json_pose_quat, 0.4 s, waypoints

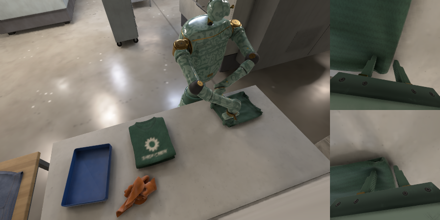R 523 -118 820, 1 1 -100, -17 -98 -1, 46. L 349 -91 820, 0 0 -100, -17 -99 0, 46. Base. Camera 880 -790 1853, -55 25 -79, 50 86 -7
{"right": {"position": [0.523, -0.118, 0.820], "rotation": [0.006, -0.996, 0.087, -0.002], "gripper": 0.046}, "left": {"position": [0.349, -0.091, 0.820], "rotation": [0.001, 0.996, -0.084, 0.001], "gripper": 0.046}, "base": [0.000, 0.000, 0.000]}

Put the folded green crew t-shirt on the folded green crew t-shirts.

{"right": {"position": [0.524, -0.115, 0.819], "rotation": [0.003, -0.996, 0.087, -0.004], "gripper": 0.038}, "left": {"position": [0.350, -0.088, 0.819], "rotation": [0.004, 0.996, -0.085, 0.003], "gripper": 0.038}}
